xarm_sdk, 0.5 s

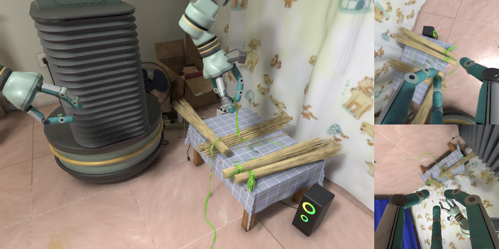R 449 -120 529, 13 76 -64, -40 63 67, 36, tips 0 -26 147, 22 13 147, -22 13 147. L 580 303 509, 33 34 -88, 73 -68 2, 36, tips 0 60 146, 8 -3 146, -9 -3 146. Camera 1063 -102 834, -74 38 -56, 47 88 -2
right.set_servo_cartesian([449.3, -120.0, 529.0, 133.9, 22.6, -169.6])
right.set_gripper_position(214)
right.move_thumb(0.0, -26.0, 146.9)
right.move_index(22.4, 13.1, 146.9)
right.move_middle(-22.4, 13.1, 146.9)
left.set_servo_cartesian([579.6, 303.3, 509.3, 178.9, -28.2, 47.5])
left.set_gripper_position(215)
left.move_thumb(0.0, 59.7, 146.5)
left.move_index(8.3, -2.9, 146.2)
left.move_middle(-8.9, -2.9, 146.3)

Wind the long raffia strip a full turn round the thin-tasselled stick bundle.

right.set_servo_cartesian([449.4, -119.9, 529.1, 133.9, 22.6, -169.6])
right.set_gripper_position(217)
right.move_thumb(0.0, -26.3, 146.9)
right.move_index(22.6, 13.4, 147.0)
right.move_middle(-22.6, 13.4, 147.0)
left.set_servo_cartesian([584.3, 323.1, 543.9, 160.8, -21.0, 72.3])
left.set_gripper_position(122)
left.move_thumb(0.0, 59.8, 146.5)
left.move_index(3.7, -2.0, 144.4)
left.move_middle(-3.9, -2.0, 144.2)
